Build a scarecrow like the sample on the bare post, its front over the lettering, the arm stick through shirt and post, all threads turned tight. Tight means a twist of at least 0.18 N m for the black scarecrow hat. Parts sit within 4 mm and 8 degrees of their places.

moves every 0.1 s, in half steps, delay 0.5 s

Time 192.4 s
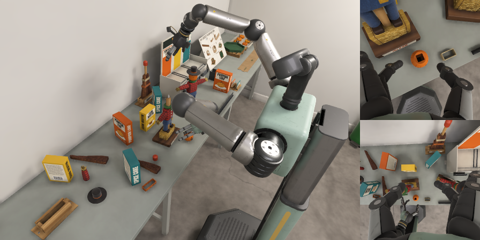C540 R494652576461591518545502589061t500459645i523599632m500539647r477602629e594602551 L530748531468577555587500550074t500547645i523397629m500455646r477398629e511644451

hold
hold
hold
hold
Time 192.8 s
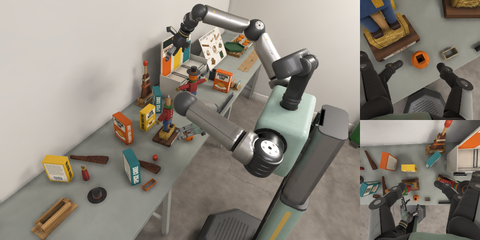C540 R494652576462591518545501589061t500459645i523603629m500539647r477602629e594602551 L530748531468577555587500550074t500547645i523397629m500455646r477398629e511644451

R501498495 L500498496
R499498491 L497498495
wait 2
R501498497
hold
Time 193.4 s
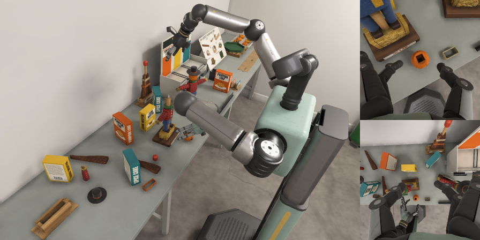C540 R494652576462591518545502589061t500459645i523602629m500539647r477602629e594602551 L530748531468577555587500550074t500547645i523397629m500455646r477398629e511644451

L502502499
L504516502
L503532510502500499500
L497544515
L493550516t500497500m500502500e499550505
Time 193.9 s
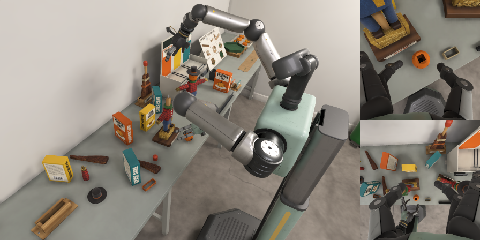C540 R493652575461590518545502589061t500459645i523602629m500539647r477602629e593602551 L530748531468577555587500550074t500547645i523397629m500455646r477398629e511644450

L493550516501502502500t500494500m500506500e498554504
L494542513t500491500m500509500e497550499
L496522505t500489500m500511500
Lt500497500m500505500
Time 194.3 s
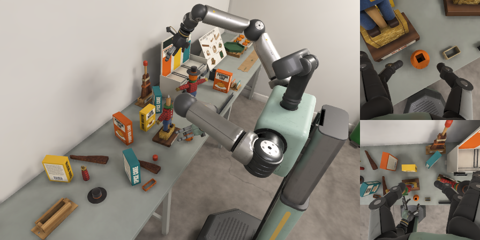C540 R494652575461591518545502589061t500459645i523602629m500539647r477602629e593602551 L530755533468577556587500550074t500547645i523397629m500455646r477398629e512649452

Lt500489498i500503502m500517497r500504503
Lt500480496i500505505m500530492r500506505
Lt500474493i500506505m500536487r500506505
Li500506505m500534488r500506505
